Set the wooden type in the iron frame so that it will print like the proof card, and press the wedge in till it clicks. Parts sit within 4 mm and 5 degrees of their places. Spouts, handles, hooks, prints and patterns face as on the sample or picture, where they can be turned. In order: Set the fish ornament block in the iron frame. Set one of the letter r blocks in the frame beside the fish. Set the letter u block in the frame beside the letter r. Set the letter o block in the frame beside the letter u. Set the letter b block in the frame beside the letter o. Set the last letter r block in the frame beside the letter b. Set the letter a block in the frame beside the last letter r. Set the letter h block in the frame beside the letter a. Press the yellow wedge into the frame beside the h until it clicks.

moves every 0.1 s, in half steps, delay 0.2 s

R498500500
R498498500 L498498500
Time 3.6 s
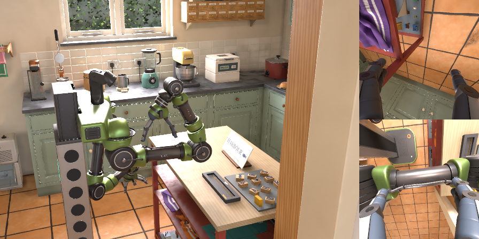C519 R475654643500600500594500533126t500425646i512574647m488574647e520678660 L425804796520588544409533474126t500575645i512426647m488426647e378758708

R498492500e500494500 L498492500e500494500
R498484498e500486500 L498484500e500486500
R498476498e500478498 L498476498e500476500
R498468498e500470498 L498468498e500468500
R498460498e500462500 L500460498e500458500
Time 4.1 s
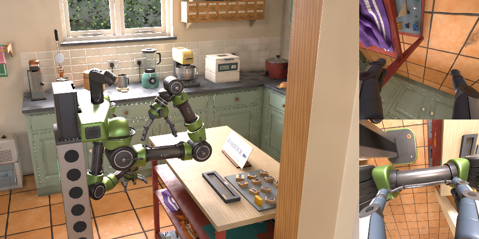C519 R475652643500600500594500533126t500425646i512574647m488574647e520676660 L425802796520588544409533474126t500575645i512426647m488426647e378756708

R498450500e500452500 L500450500e500450502
R498442500e500444500 L500442500e500444502
R496434500e500436500 L498434500e502442502
R496430498e500430500 L498430500e502442502
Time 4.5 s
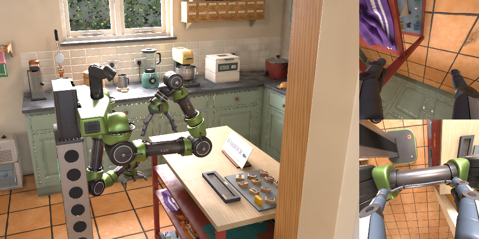C519 R475645643500600500594500533126t500425646i512574647m488574647e520669660 L425795796520588544409533474126t500575645i512426647m488426647e378749708

R498430498e500432500 L498430500e502442502
R498436498e500438500 L500436500e500442502
R498438500e500440500 L500438500e500442502
R498440500e500442500 L500440500e500442502
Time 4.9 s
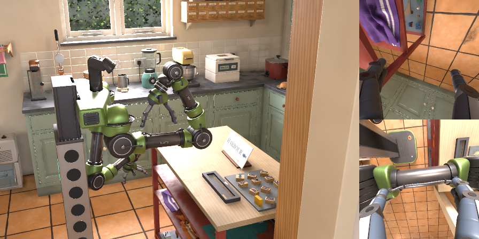C519 R475633643500600500594500533126t500425646i512574647m488574647e520659660 L425783796520588543409533474126t500575645i512426647m488426647e378740708

R498442500e500444500 L498442500e500442500
R498442498e500444500 L498442500e500442500
R498442498e500444500 L498440500e500442500
R498442498e500444500 L498442498e500442500
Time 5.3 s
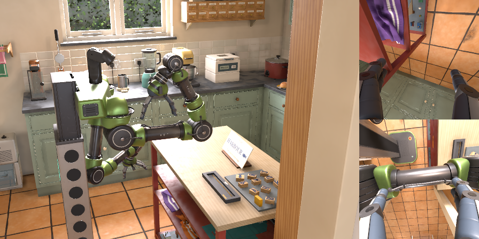C519 R475625643500600500594500533126t500425646i512574647m488574647e520650660 L425775796520588544409533474126t500575645i512426647m488426647e378731708

R498444500e500446500 L498442498e500442500
R496442500e500444500 L498442498e500442500
R496442500e500444500 L500442500e500442502
R496442498e500444500 L500442500e500442502
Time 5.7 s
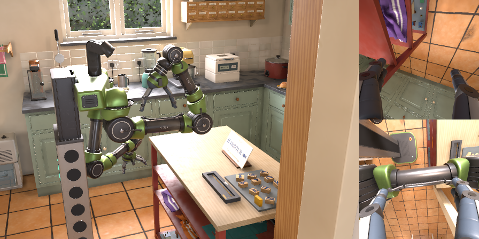C519 R475616643500600500594500533126t500425646i512574647m488574647e520641660 L425766796520588543409533474126t500575645i512426647m488426647e378722708

R498440498e500442500 L500440500e500442502
R498440498e500442500 L498440500e500442500
R498440498e500442500 L498440500e500442500
R498442500e500444500 L498442500e500442500
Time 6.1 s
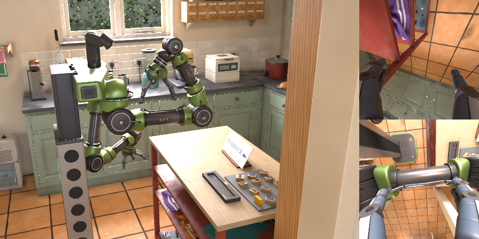C519 R475607643500600500594500533126t500425646i512574647m488574647e520632660 L425757796520588544409533474126t500575645i512426647m488426647e378713708

R498444500e500446500 L498442500e500442500
R498440500e500442500 L498440498e500442502
R498440498e500442500 L498440498e500442502
R496442498e500444500 L498442498e500442500
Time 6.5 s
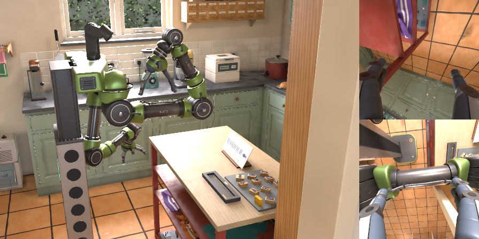C519 R475598643500600500594500533126t500425646i512574647m488574647e520623660 L425748796520588544409533474126t500575645i512426647m488426647e378704708

R496440498e500442500 L498440500e500442502
R496442498e500444500 L500442500e500442502
R498440500e500442500 L500440500e500442502
R498440500e500442500 L498440500e500442502
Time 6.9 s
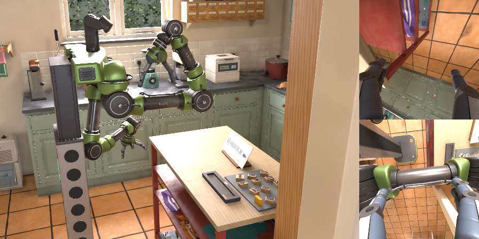C519 R475589643500600500594500533126t500425646i512574647m488574647e520613660 L425739796520588544409533474126t500575645i512426647m488426647e378695708

R498442500e500446500 L498442500e500442500
R498444498e500446500 L498442500e500442500
R498442498e500444500 L498442498e500442500
R498442498e500444500 L498442498e500442502
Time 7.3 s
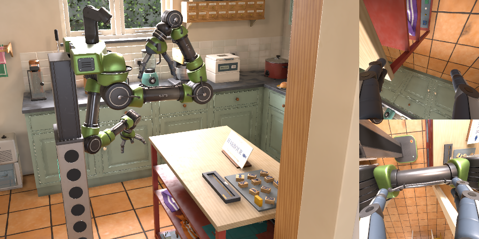C519 R475580643500600500594500533126t500425646i512574647m488574647e520605660 L425730796520588544409533474126t500575645i512426647m488426647e378686708

R496440498e500442500 L498440498e500442502
R496440500e500442500 L498440500e500442502
R496440500e500442500 L498440500e500442502
R498440500e500442500 L498440500e500442502
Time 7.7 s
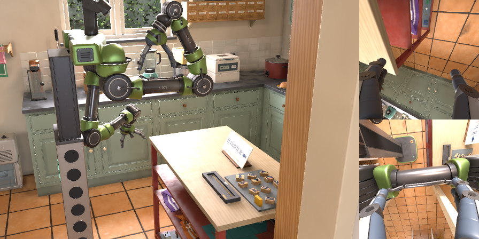C519 R475570643500600500594500533126t500425646i512574647m488574647e520596660 L425720796520588543409533474126t500575645i512426647m488426647e378677708

R498442498e500444500 L498442500e500442502
R498442498e500444500 L498442500e500442502
R496446498e500448500 L498446500e500442502
R496450498e500452500 L498450498e500442500
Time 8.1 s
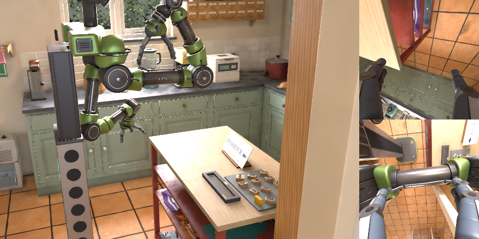C519 R475562643500600500594500533126t500425646i512574647m488574647e520587660 L425712796520588544409533474126t500575645i512426647m488426647e378668708

R496458498e498462500 L498458498e500446500
R498468500 L498468498e500458500
R498476500 L498476500e500472502
hold
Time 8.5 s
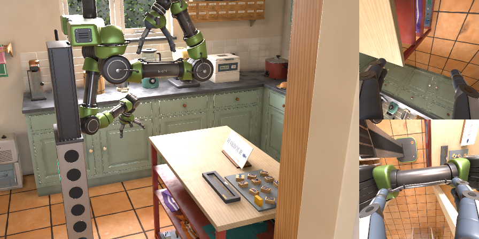C519 R475555643500600500594500533126t500425646i512574647m488574647e520580660 L425705796520588544409533474126t500575645i512426647m488426647e378660708

L500492500
hold
hold
hold
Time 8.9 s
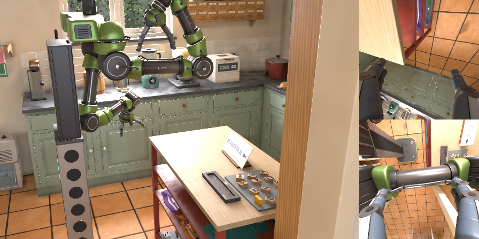C519 R475554643500600500594500533126t500425646i512574647m488574647e520578660 L425704796520588544409533474126t500575645i512426647m488426647e378658708

L496492504496502502500
L494486512492506506500
L489480536488516514500
L485478564485528522500
L476476597483546532500
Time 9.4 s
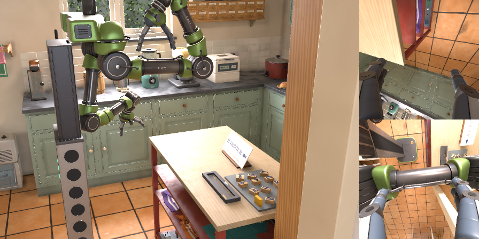C519 R475554643500600500594500533126t500425646i512574647m488574647e520578660 L425703797519589541408531475126t500575645i512426647m488426647e380659710

L469472625481560538500
L463470645477574539500
L458470655473582537500
L456472657471588533500
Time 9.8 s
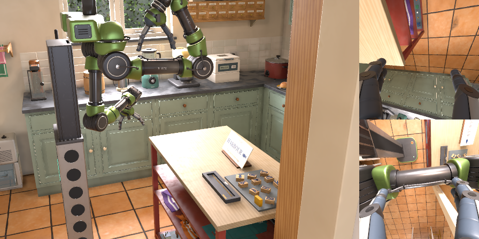C519 R475554643500600500594500533126t500425646i512574647m488574647e520578660 L422699812513595529401515496126t500575645i512426647m488426647e392662725

L454474653473590527500
L459476637477582521500
L465478613482570514500
L476484579486550508500
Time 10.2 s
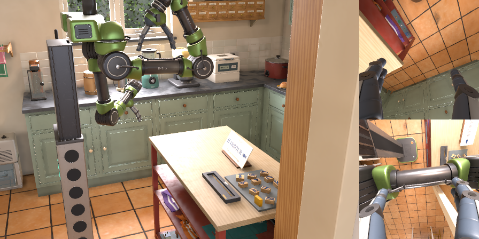C519 R475554643500600500594500533126t500425646i512574647m488574647e520578660 L416696835506599509408502540126t500575645i512426647m488426647e400661746

L485490550490532504500
L491494524494518502500
R498500494
hold
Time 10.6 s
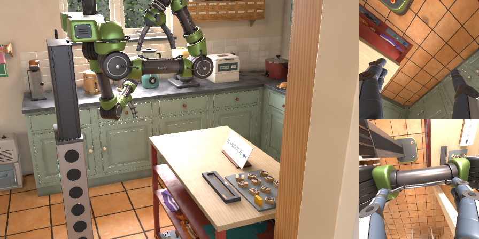C519 R475554644500600500594500533126t500425646i512574647m488574647e520578660 L412694848502600499422502563126t500575645i512426647m488426647e402658756

hold
hold
hold
hold
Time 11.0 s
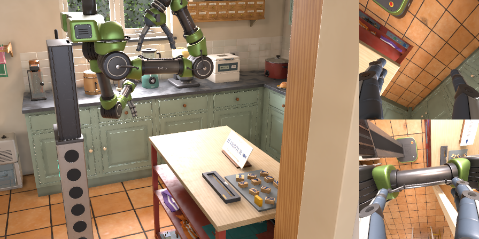C519 R475554643500600500594500533126t500425646i512574647m488574647e520578660 L411694849502600499424502565126t500575645i512426647m488426647e402658757

hold
L498496496
L498496494
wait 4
B501498499
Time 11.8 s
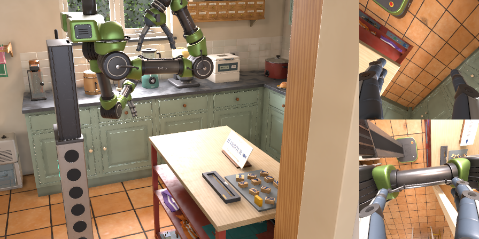C519 R475554643500600500594500533126t500425646i512574647m488574647e520578660 L411693848502600499424502565126t500575645i512426647m488426647e402658756

B503493495
B506486489
B510478484
B514471478
B517463473
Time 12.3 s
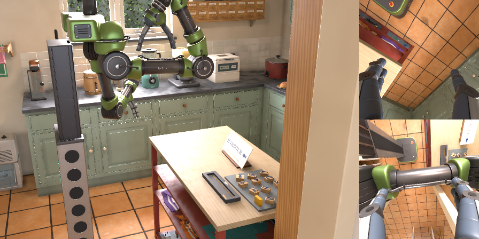C519 R476553640500600499595500531126t500425646i512574647m488574647e524578651 L417694845502600498425503566126t500575645i512426647m488426647e408658752

B519457468
B521451465
B523447461
L496498498 B524442457
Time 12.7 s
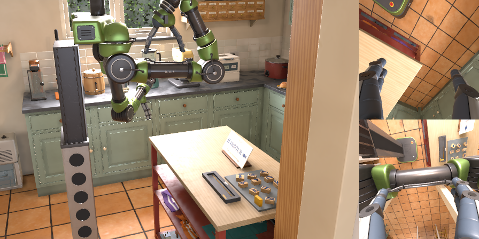C519 R487554619500600500597500523126t500425646i512574647m488574647e534578625 L445694829502600498431502573126t500575645i512426647m488426647e429658736

B526439454
B527436452
B528434451
B528433451
